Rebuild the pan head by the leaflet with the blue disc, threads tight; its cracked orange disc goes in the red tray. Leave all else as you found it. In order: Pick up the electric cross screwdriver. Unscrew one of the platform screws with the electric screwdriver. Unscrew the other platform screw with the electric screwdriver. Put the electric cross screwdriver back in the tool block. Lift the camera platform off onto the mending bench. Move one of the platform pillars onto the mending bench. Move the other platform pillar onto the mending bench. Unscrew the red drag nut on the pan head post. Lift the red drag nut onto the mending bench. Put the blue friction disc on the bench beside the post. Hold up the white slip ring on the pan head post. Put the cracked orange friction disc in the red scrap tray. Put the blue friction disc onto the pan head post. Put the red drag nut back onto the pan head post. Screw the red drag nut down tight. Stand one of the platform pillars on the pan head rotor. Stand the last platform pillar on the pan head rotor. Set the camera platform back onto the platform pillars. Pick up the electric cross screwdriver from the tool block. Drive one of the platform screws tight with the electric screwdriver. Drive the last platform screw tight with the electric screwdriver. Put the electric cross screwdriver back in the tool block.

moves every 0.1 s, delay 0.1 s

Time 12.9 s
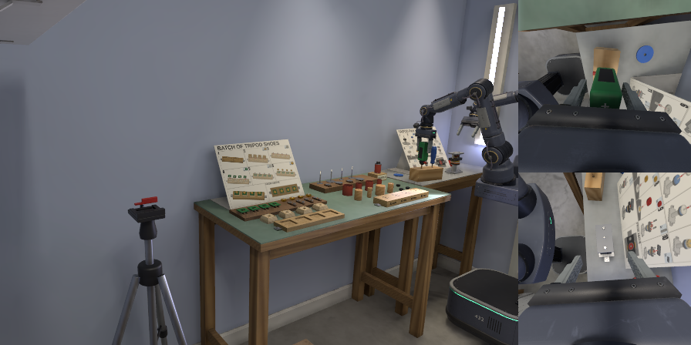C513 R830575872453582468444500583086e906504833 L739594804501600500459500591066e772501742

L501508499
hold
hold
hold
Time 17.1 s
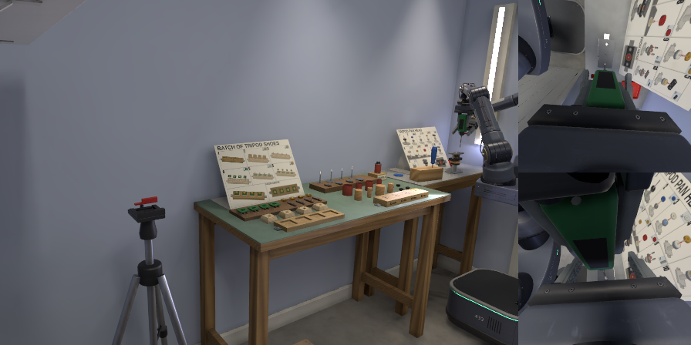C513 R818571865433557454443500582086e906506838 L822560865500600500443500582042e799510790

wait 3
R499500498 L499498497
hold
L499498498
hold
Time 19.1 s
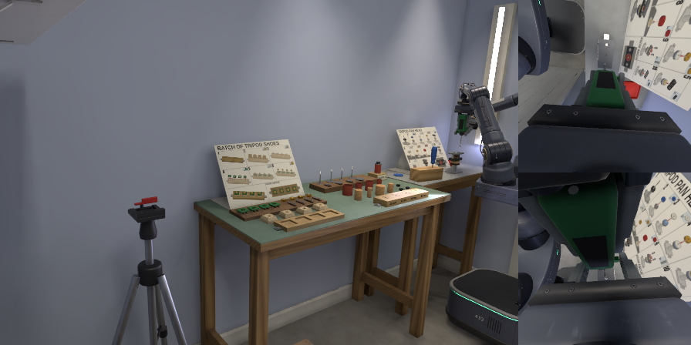C513 R818572865432557454443500582054e906507839 L821560865500600500443500582042e799510790

R501527498
R502532498
R502537498 L499498498
R503542498
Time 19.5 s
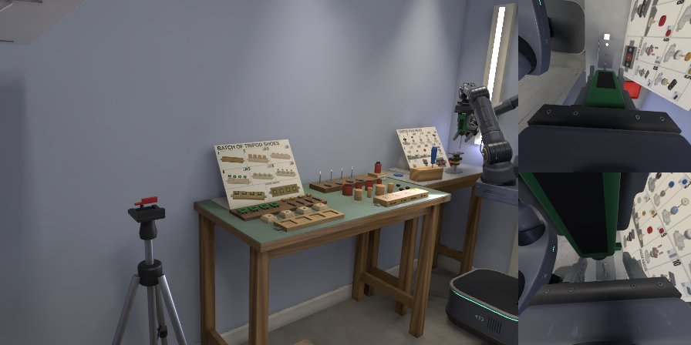C513 R819585865433557453443500582074e905510844 L821560865500600500443500582042e799510790

R502545497
R502544498
R501540498
R501535498
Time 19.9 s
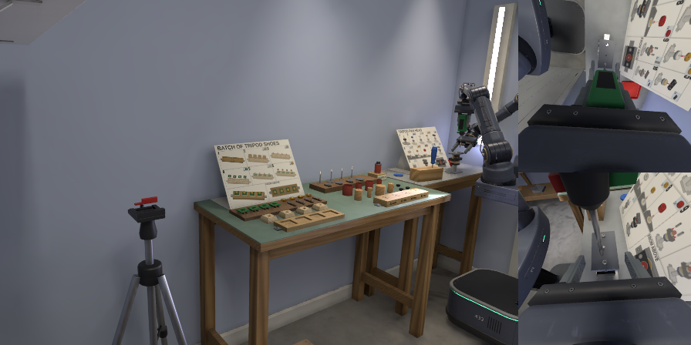C513 R820604864433557453443500582074e903517854 L821560865500600500443500582042e799509790

R500525498
R500516499
R500508499
hold
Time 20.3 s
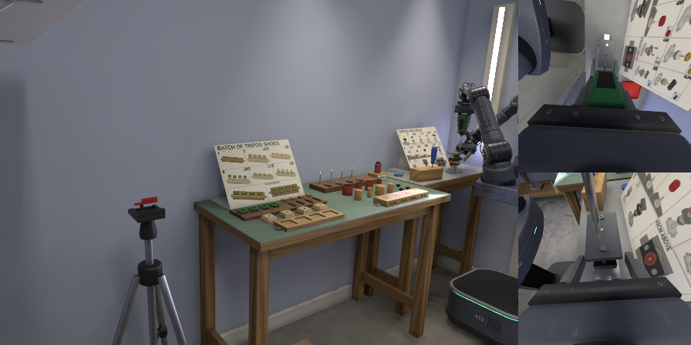C513 R820612864433557453443500582074e903521859 L821560865500600500443500582042e799509790

hold
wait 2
R500499500500500500460
R500499500500500500460
R500500500500500500460
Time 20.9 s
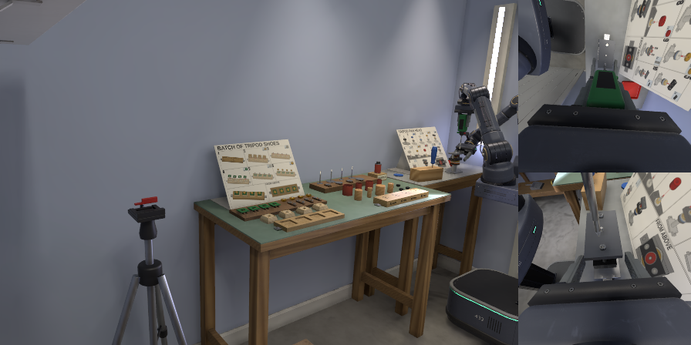C513 R820612864433557453443500582073e903521859 L821560865500600500443500582042e799509790

R500500499500500500462
hold
hold
hold
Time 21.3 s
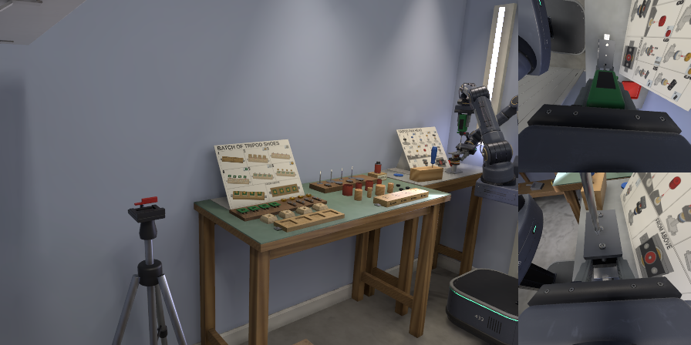C513 R820612865433557453443500582040e903522859 L821560865500600500443500582042e799509790

hold
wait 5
L500504500
L500510502
L500511501
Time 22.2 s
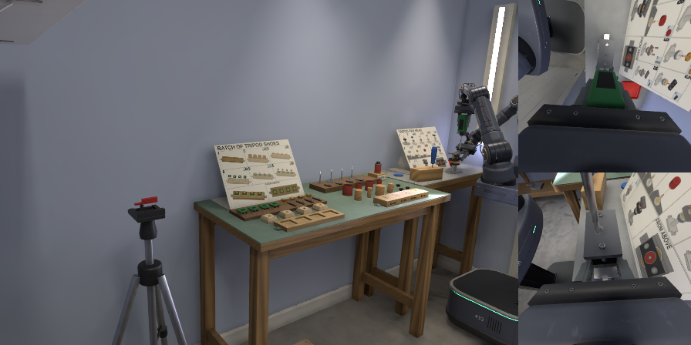C513 R820612865433557453443500582039e903522859 L821561865500600500444500583042e799510790

L500507499
L500505498
L499505498
L499503499
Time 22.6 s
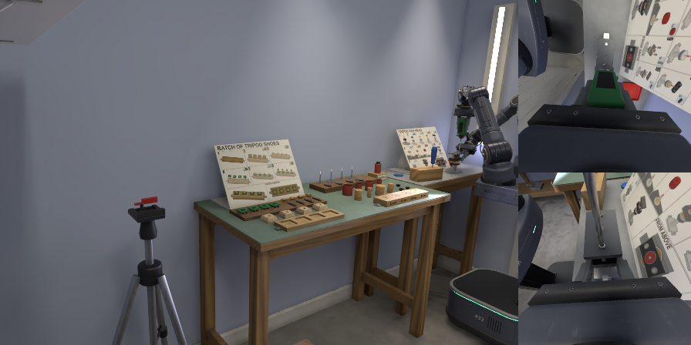C513 R820612865432557453443500582039e903522859 L822565865500600500443500582042e798510790

hold
hold
hold
hold
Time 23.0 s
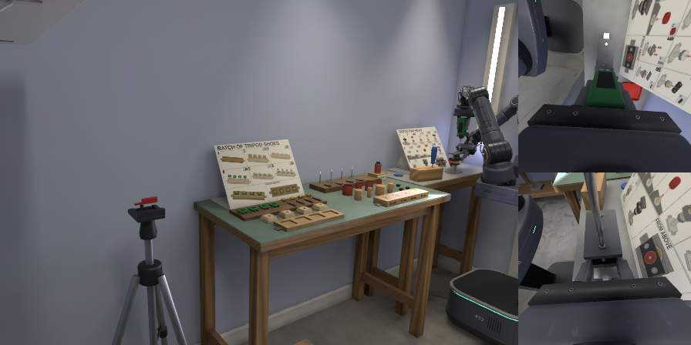C513 R820612865432557453443500582039e903522859 L821565866500600500444500583042e798510790

L500503498
L500505498
L500506498
L500507499
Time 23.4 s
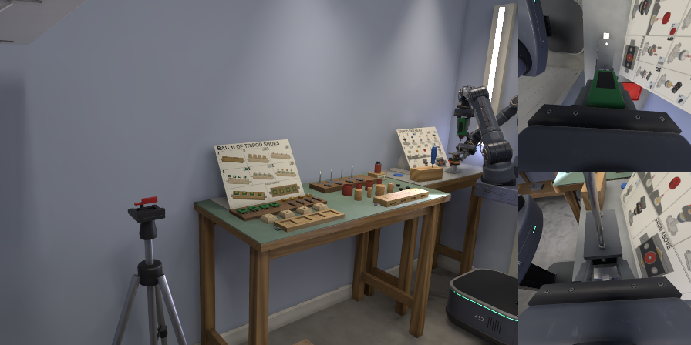C513 R820612865432557453443500582039e903522859 L822565865500600500443500582042e798510790

hold
L499508499
hold
L499508499
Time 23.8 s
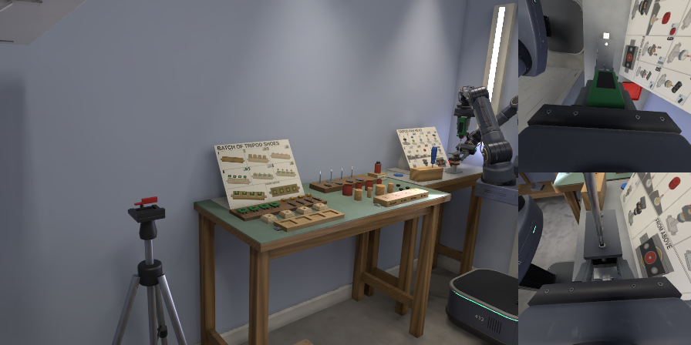C513 R820612865432557453443500582039e903522859 L822565865500600500443500583042e798510790

L500507499
hold
hold
hold
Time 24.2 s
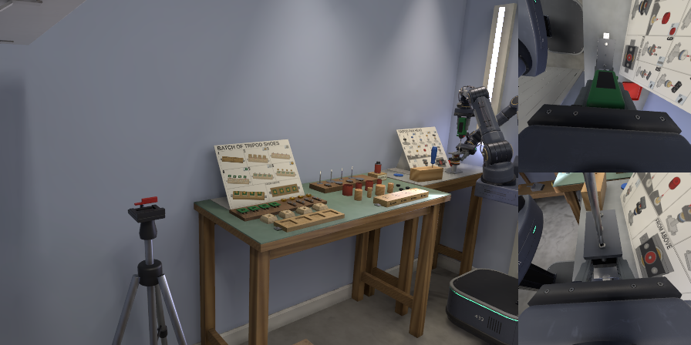C513 R820612865432557453443500582039e903522859 L822564865500600500443500582042e798510790

hold
hold
L499508499
L499507499
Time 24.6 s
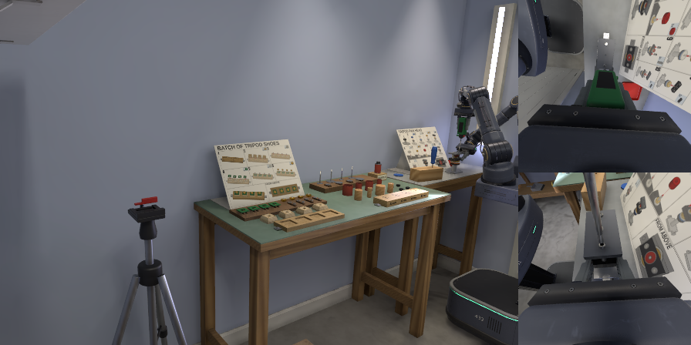C513 R820612865432557453443500582039e903522859 L822564865500600500444500583042e798510790

hold
hold
hold
hold
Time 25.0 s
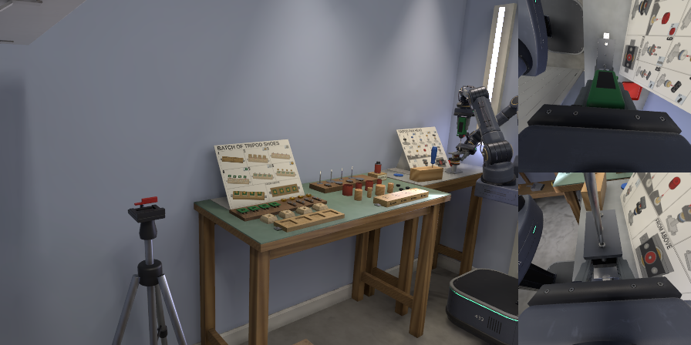C513 R820612865432557453443500582039e903522859 L822564865500600500443500582042e798510790

hold
hold
hold
L500507499
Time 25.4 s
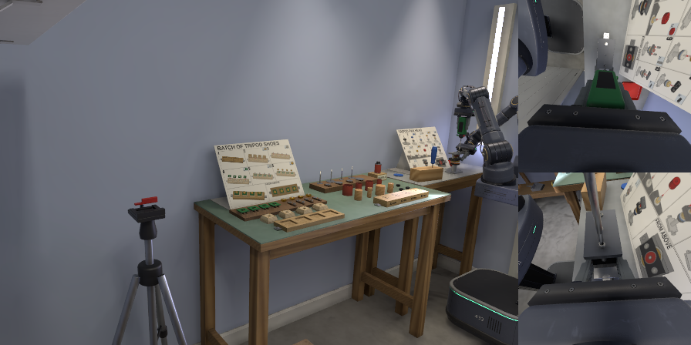C513 R820612865432557453443500582039e903522859 L822564865500600500443500582042e798510790

hold
hold
L499508498
hold
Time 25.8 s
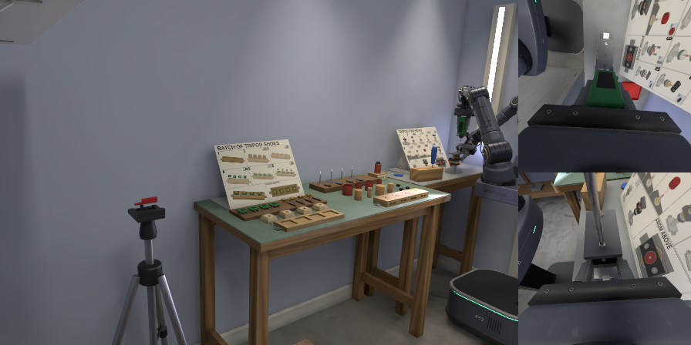C513 R820612865432557453443500582039e903522859 L822564866500600500443500582042e799510790

hold
hold
hold
L500507499
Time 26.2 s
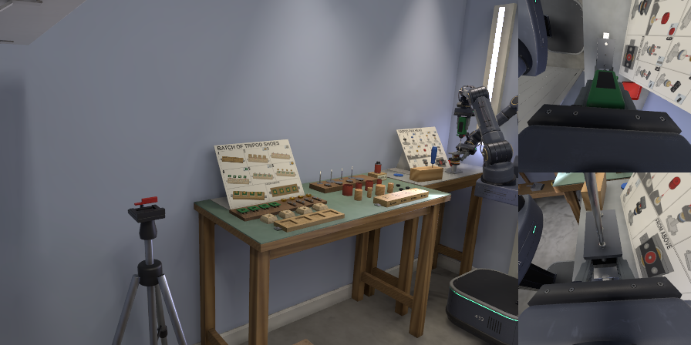C513 R820612865432557453443500582039e903522859 L822564865500600501443500582042e798510790

L500503499
L499499498
L495493495
L489488491
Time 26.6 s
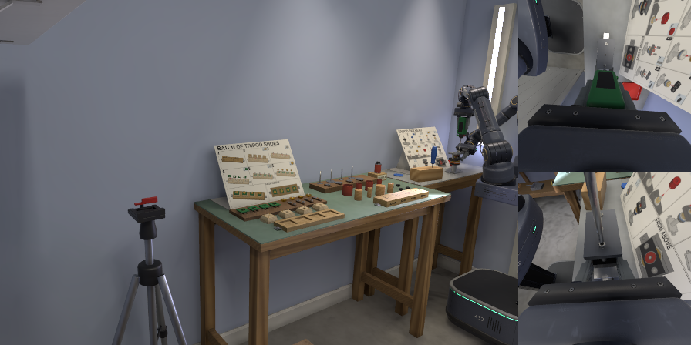C513 R820612865433557453443500582039e902522859 L821563865500600500444500583042e798510790

L478489483
L472495479
L472499479
L478499484
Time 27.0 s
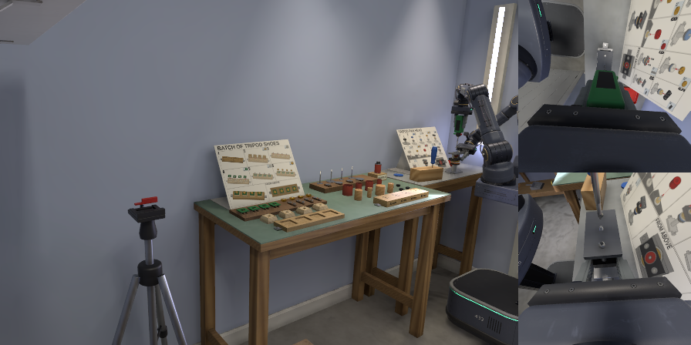C513 R820612864433557453443500582039e903522859 L812561859500600500443500582042e794507784

L488499491
hold
hold
hold
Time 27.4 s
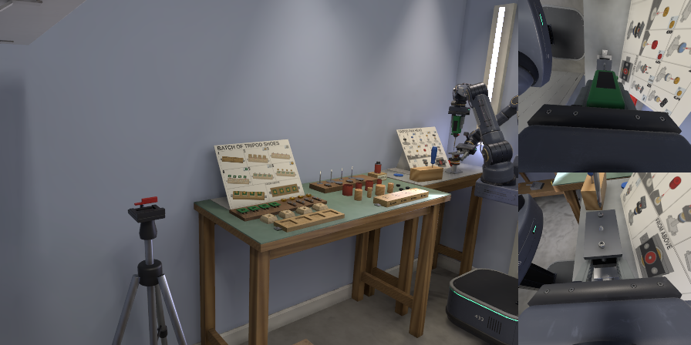C513 R820612864433557453443500582039e903522859 L808561857500600500443500582042e790505780

L500498498
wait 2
L500502498
L500506497
L500507497
